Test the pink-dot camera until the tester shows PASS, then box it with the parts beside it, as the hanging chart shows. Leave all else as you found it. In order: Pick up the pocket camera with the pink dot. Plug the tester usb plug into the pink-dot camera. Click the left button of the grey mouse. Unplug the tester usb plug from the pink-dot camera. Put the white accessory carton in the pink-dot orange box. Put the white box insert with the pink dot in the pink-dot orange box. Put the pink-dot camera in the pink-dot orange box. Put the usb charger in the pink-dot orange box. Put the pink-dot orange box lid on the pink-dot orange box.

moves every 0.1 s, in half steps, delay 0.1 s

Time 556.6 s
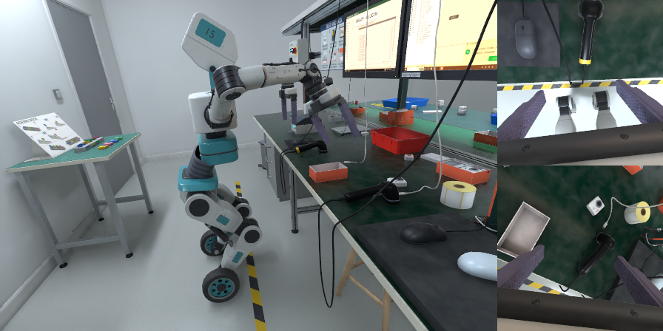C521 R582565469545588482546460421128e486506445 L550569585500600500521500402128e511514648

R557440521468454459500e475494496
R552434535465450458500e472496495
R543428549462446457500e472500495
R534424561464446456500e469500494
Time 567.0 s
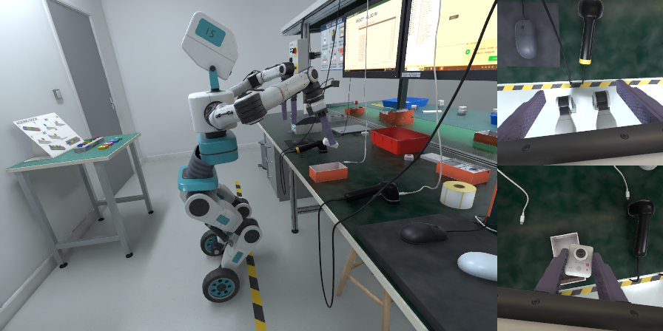C521 R575573489532595494481500402044e500526443 L550569585500600500521500402128e511513648

R469490515502500508500
R486498508
hold
hold
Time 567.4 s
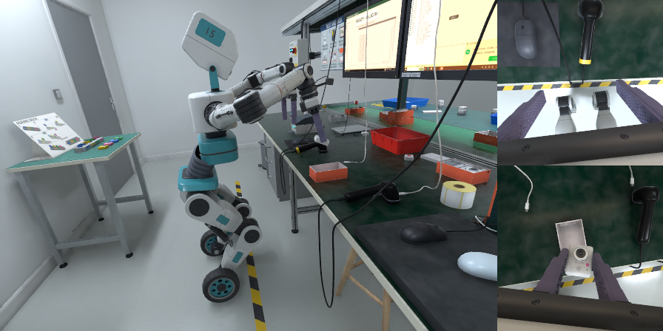C521 R570571491527596495481500402044e500526443 L550569585500600500521500402128e511513648

R500500500
hold
B501500494
B504500483
B506500471
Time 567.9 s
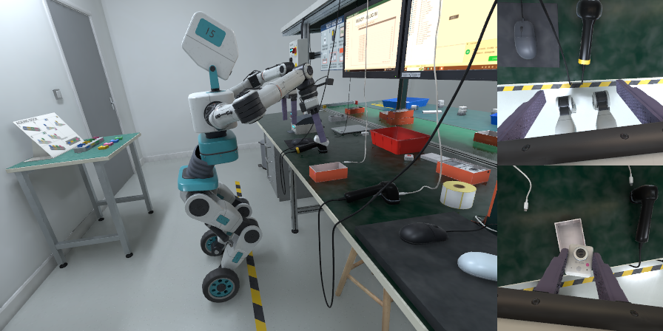C521 R569571490527596495480500402044e500526443 L550569583500600500520500402128e511513647

R499500498 B508500460
L499500498 B510499450
R499500498 L501500497 B513499442
B514499435
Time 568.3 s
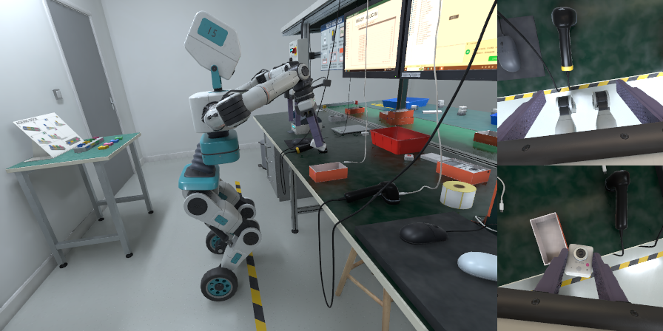C521 R561571474526596491467500406044e488526437 L555569569500600500507500400128e524513639

R499500498 B515499429
B515499425
L499500498 B516499423
B516499424
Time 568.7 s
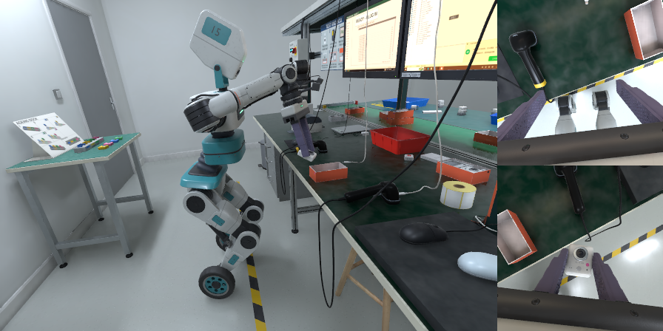C521 R544571450524596486447501415044e465526431 L560569544500600500484500401128e544513620

B515499427
B514499431
B513499436
B512499443
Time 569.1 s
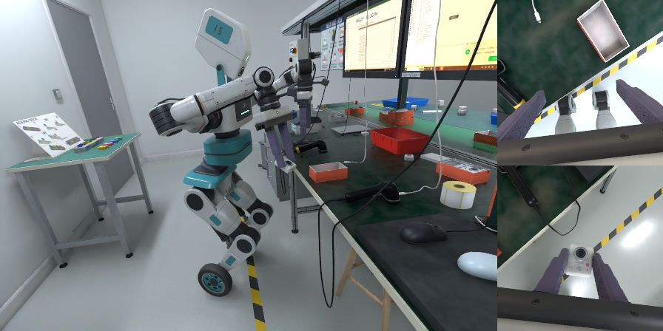C521 R522571431520596481430501429044e440526430 L558569519500600500463500407128e559513596

B510500452
R501500502 B508500463
L501500502 B505500474
R503500501 L501500502 B503500486
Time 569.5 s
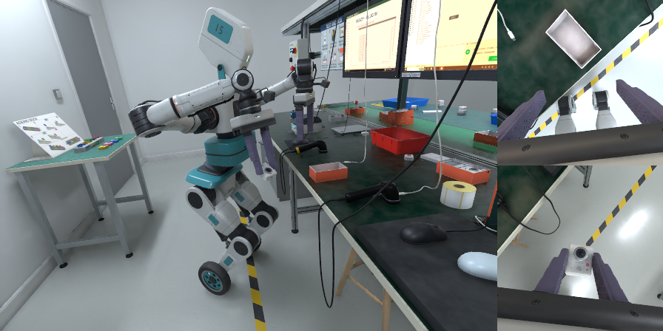C521 R507571422517596478420501439044e424526432 L555569504500600500451500413128e567513579

R503500501 L502500503
hold
hold
hold
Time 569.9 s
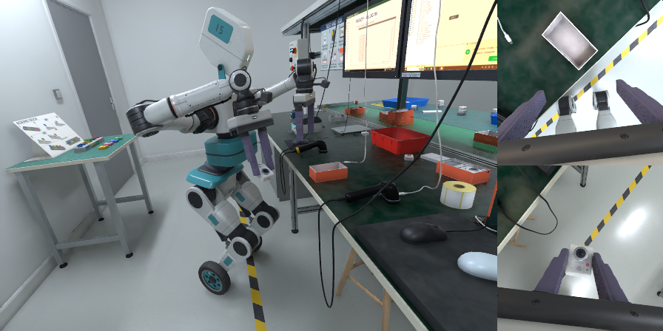C521 R506571421517596478420500441044e422526433 L555569503500600500449500414128e568513576

L516510507500498500460
L535520517500494500460
L559530527500492500460
L575540536500490500500
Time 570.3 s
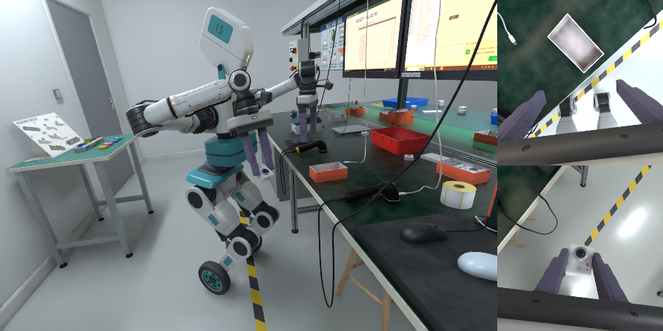C521 R506571421517596478420500441044e422526433 L560572506500600500452500412127e570514579

L589544544500486500460
L595544547500484500460
L600540547500486500460e519520547
L600540547500486500474
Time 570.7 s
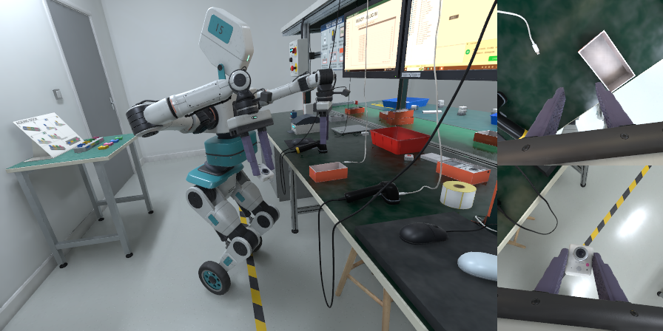C521 R506571421517596478420500441044e422526433 L580581515499600500461500408045e576521589

L596548545501486497500
L591556543501486497500
L578552537500488500500
L563546531500490500500
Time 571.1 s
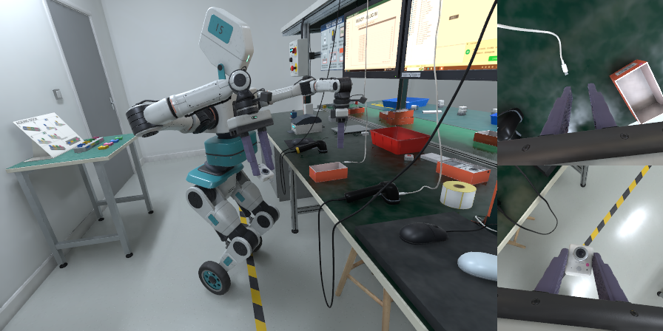C521 R506571421517596478420500441044e422526433 L600592525499600500471500404029e579527596

L544532521501494497500
L526520513501496497500
L512508505
hold
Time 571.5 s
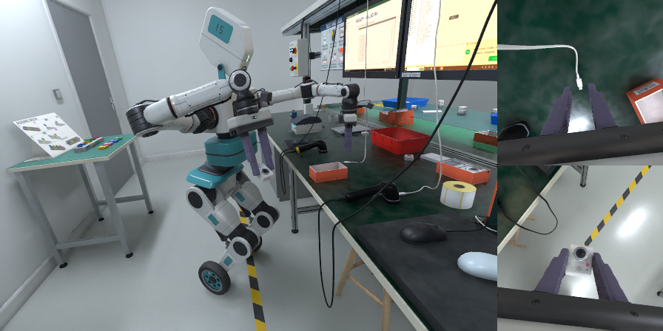C521 R506571421517596478420500441044e422526433 L609599529500600500476500403029e580531598

hold
hold
L500518500500496500500
L500538500498494501500e502512503
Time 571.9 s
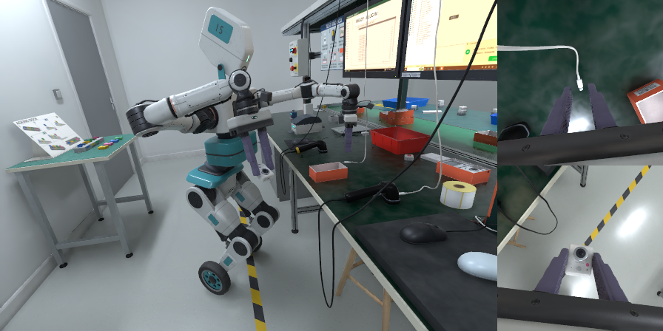C521 R506571421517596478420500441044e422526433 L609599529500600500476500403029e580532598

L501554502498494501500e502516503
L501558502499494498500
L500548500
L500530500
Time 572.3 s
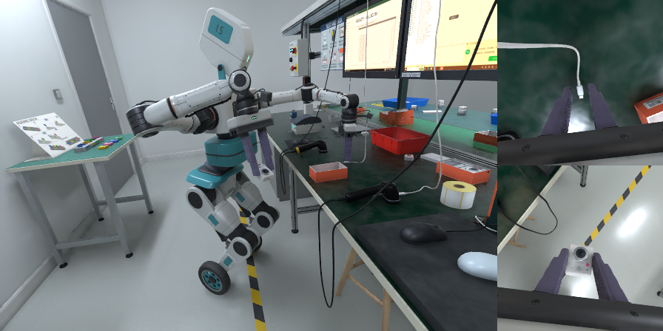C521 R506571421517596478420500441044e422526433 L609611529500600500480500402029e581536599

L500514500
L500506500
hold
hold
L500500500500500500471
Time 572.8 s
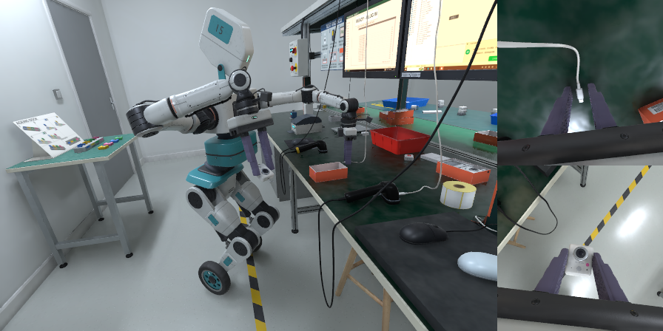C521 R506571421517596478420500441044e422526433 L609614529500600500480500402029e581538599

hold
hold
hold
hold
hold
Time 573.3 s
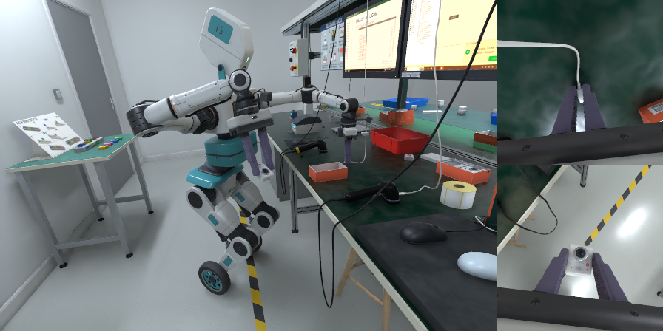C521 R506571421517596478420500441044e422526433 L609614529500600500480500402011e581538599

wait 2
R513504515499496498500
R530510534500492496500
R547516556499488494500
R562520573499484494500
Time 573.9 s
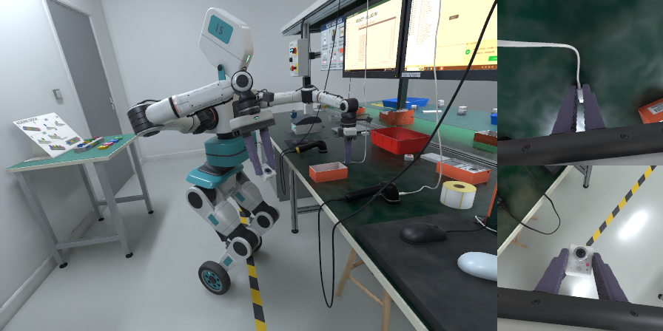C521 R509572425519596478421501438044e424525432 L609614529500600500480500402011e581538599

R573524585498482492500e553472496
R579526591499480489500e562468500
R580526593498480488500e570472502
R580524593496480489500e579474506
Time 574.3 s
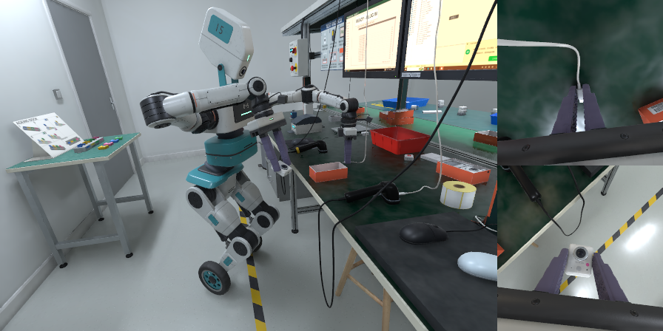C521 R524578443527594479430504428044e436519432 L609614529501600500480500402011e581538599

R582518594496480489500e587472513
R582512594499480489500e591474520
R581508595496480489500 L500498500
R582506594495480487500
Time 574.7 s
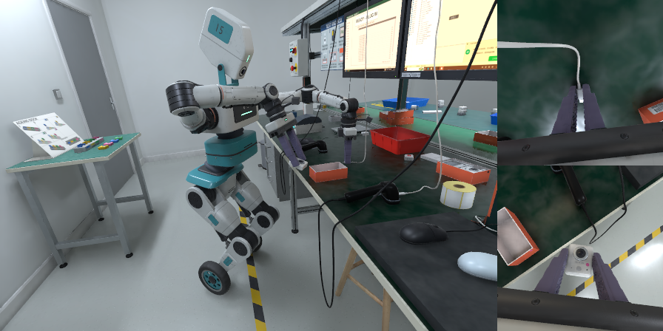C521 R542582463536591481442506419044e455513434 L609614529501600500480500402011e581538599

R583508595495480487500
R583510595494480490500e595490547
R582516594493480488500e592494554
R581524592493482488500
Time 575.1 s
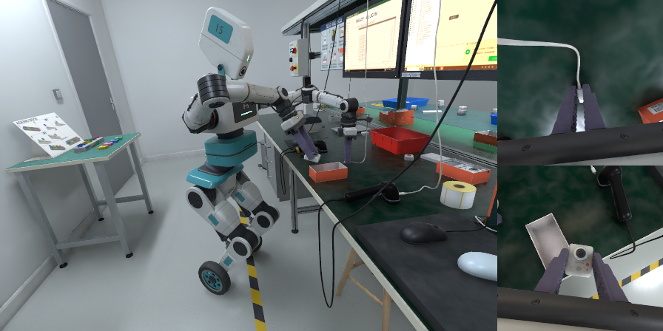C521 R560584484546587483455506411044e477510443 L609614529501600500480500402011e581538599

R579532589493482488500
R579536589493482488500
R577540588493482488500
R575540584493484488500
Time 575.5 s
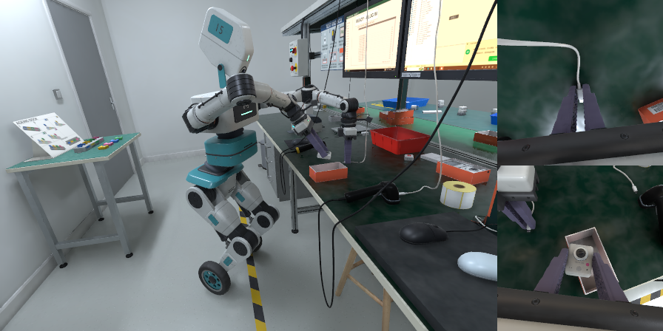C521 R577591504555582485468504405044e497514457 L609614529501600500480500402011e581537599

R567536575493486488500
R555530561492488491500 L500498500
R539520540495492491500 L500486500
R524510523497494495500 L501470497
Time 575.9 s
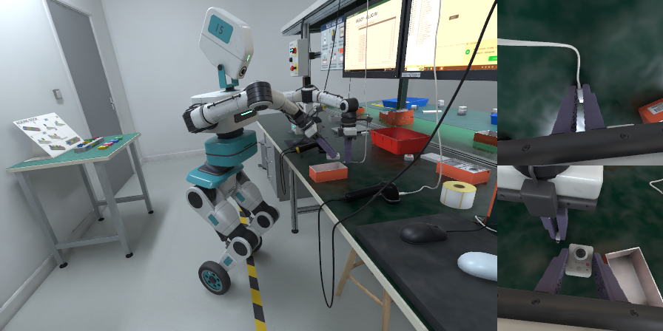C521 R591600521562578487479501402044e510521472 L609614529500600500480500402011e581537599

R511502508 L502456487500494500500
R504500503 L502450476501490502500
L499462466500486500500
L497480465502486499500
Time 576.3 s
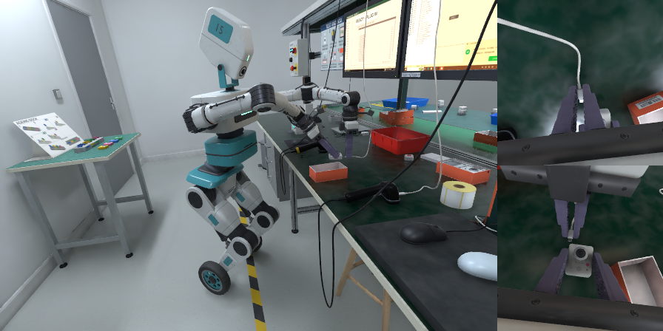C521 R594601524564576488481500402044e512523475 L609605527500600500484500401011e580534596

L490492478502492499500
L484496493
L489498501
hold
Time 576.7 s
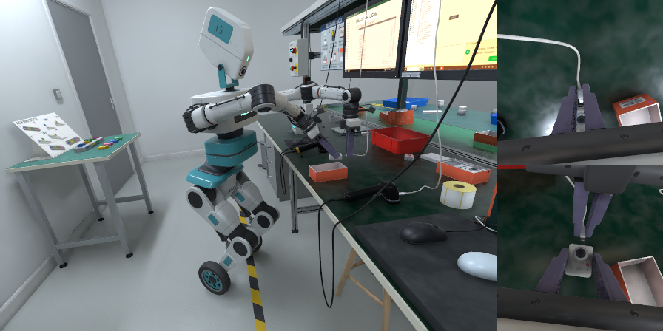C521 R594601524564576488481500402044e512523475 L607602522501600501491501400011e579533591

hold
hold
L496502500500498500500
L494502501
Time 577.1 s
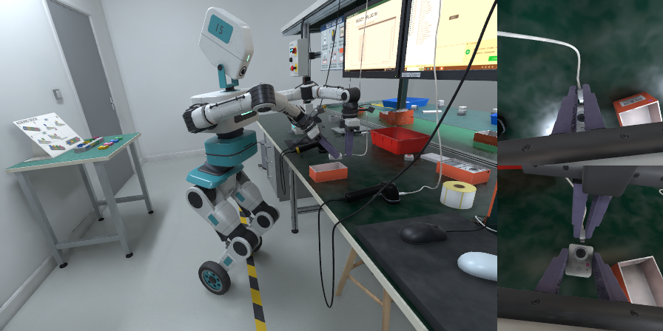C521 R594601524564576488481500402044e512523475 L607602522500600500491500400011e579533592

L494502501
L494500501498500501500
L494500501
L494500501
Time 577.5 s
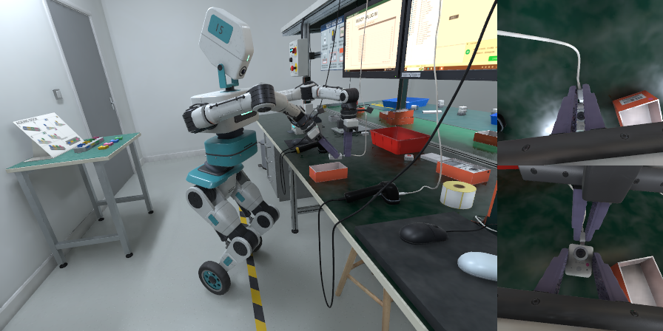C521 R594601524564576488481500402044e512523475 L605602522500600500492500400011e579533593

L496502500
L496502500
L497504502
hold
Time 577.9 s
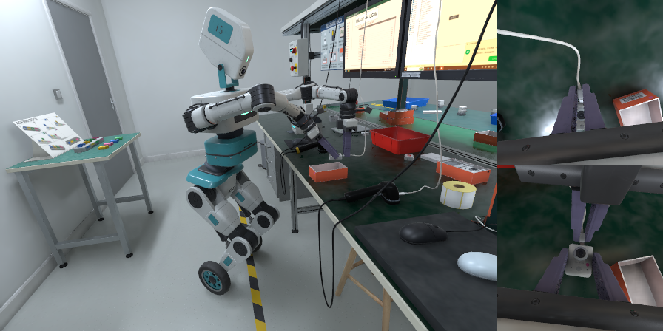C521 R594601524563576488481500402044e512523475 L605602522500600499492500400011e579533594

R503498498 L498504501
L498506501
L497504502
L498502505
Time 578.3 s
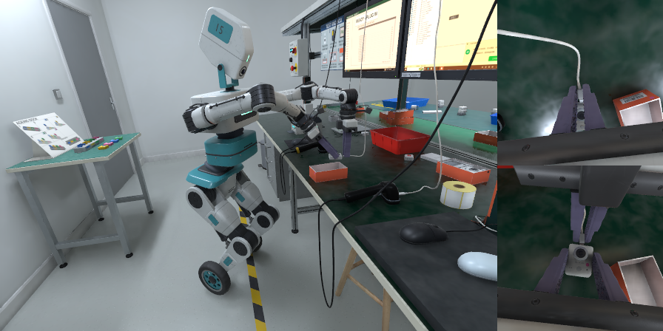C521 R594601524563576488481500402044e512523475 L605603522500600499492499400011e580533594

L499500507
L499498507
L499498507500500500500
L499498507498500501500
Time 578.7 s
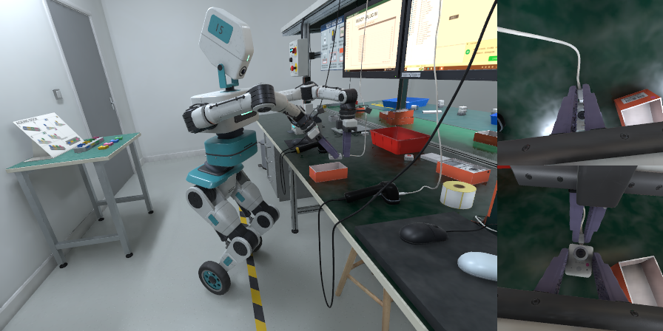C521 R594601525564576488482500402044e512523474 L605603523500600499492499400011e580533595

L499500507498500501500
L499500507
L498500505504502500500
L498500505507502501500
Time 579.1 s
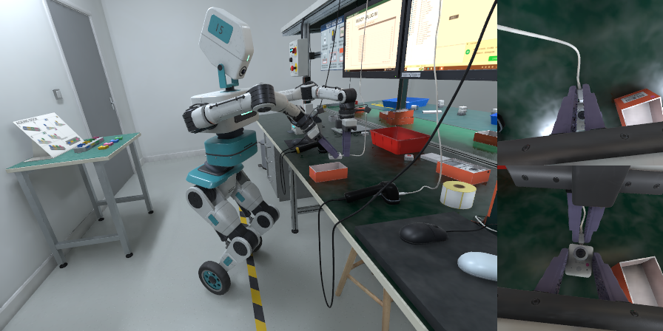C521 R594601525564576489482501402044e512523474 L605603524500600497492497400011e580533597

L498500505510504501500
L498500505512504500500
L497500504506506499500
L497500504500508500500
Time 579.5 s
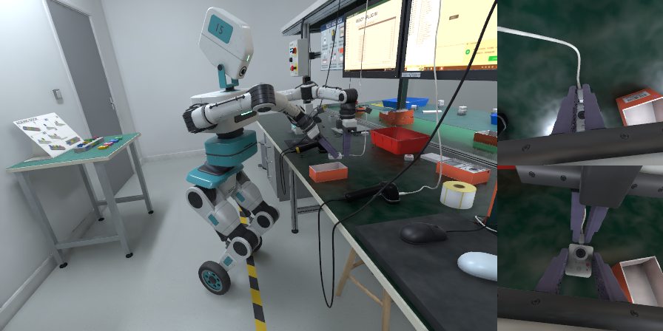C521 R594601525564576489482501402044e512523474 L605603524501600502490502401011e579533593

L497500502497510502500e502496508
L496500500497510504500
L495500498499508503500
L495500498
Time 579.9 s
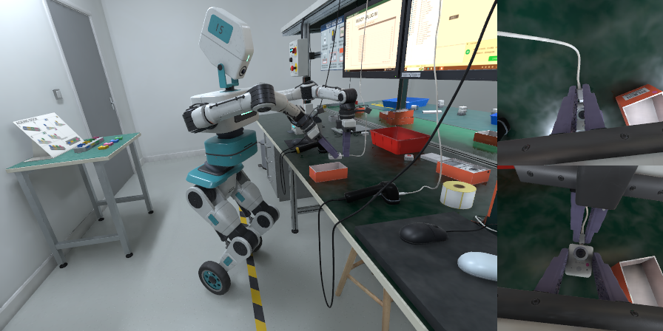C521 R594601525564576489482501402044e512523474 L604603523501600500484500401011e580533594

L493500499501504502500
L490500499
L488500500500500504500
L487500501
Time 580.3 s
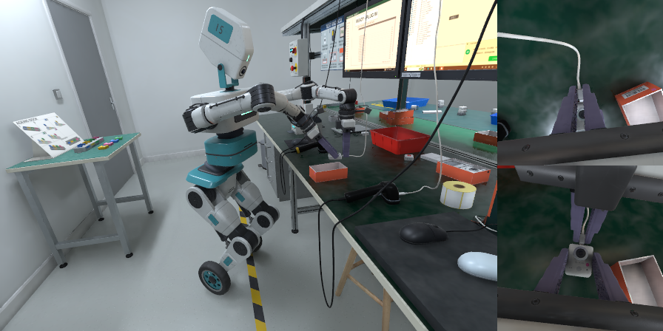C521 R594601524563577488481500402044e512523474 L604603523501600500482500402011e580533594

L485500502
L482500501501502506500
L480498502
L478500501
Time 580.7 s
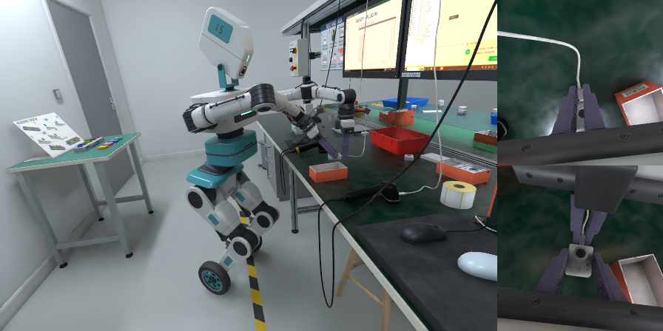C521 R593601525563577488481500402044e512522474 L603603523500600499482499402011e580533595

L480500502501500506500
L480500502
L479498500
L479498500502502508500
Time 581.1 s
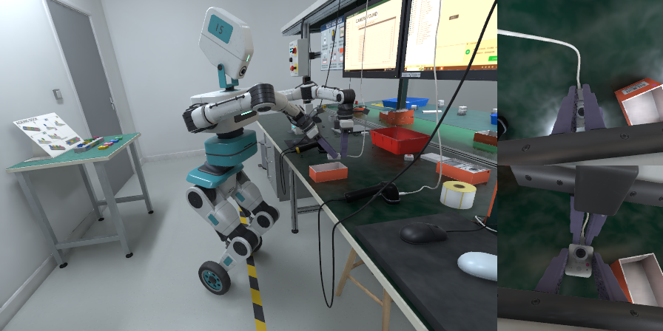C521 R593601525562577488482500402044e512522474 L602603523499600499482499402011e580533595

L479498500
L481500499
L487498498500502504500
L496498497
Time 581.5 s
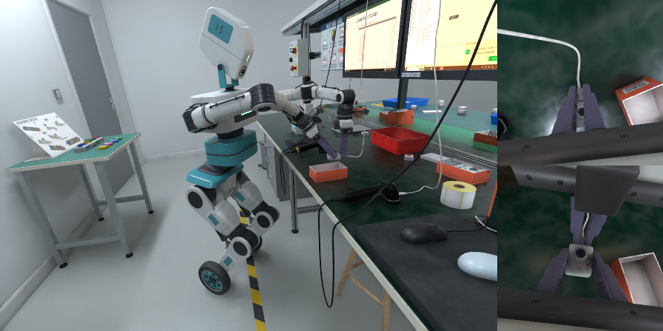C521 R593601525562577488481500402044e512522474 L602603523499600500482500402011e580533595

L503498496501500502500
L505500497
L503500498500500500500
hold
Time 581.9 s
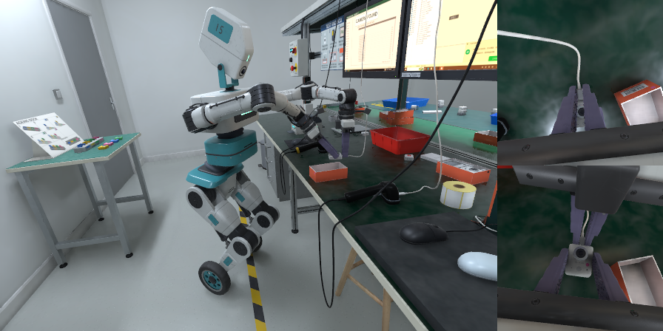C521 R594601524563576488481500402044e512523474 L603603522499600500482500402011e580533594

hold
L498500501501500502519
hold
hold
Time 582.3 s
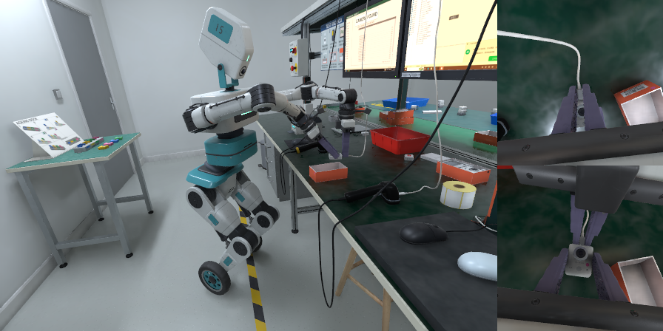C521 R594601524564576488481500402044e512523474 L603603522499600500482500402011e580533594

hold
hold
hold
hold
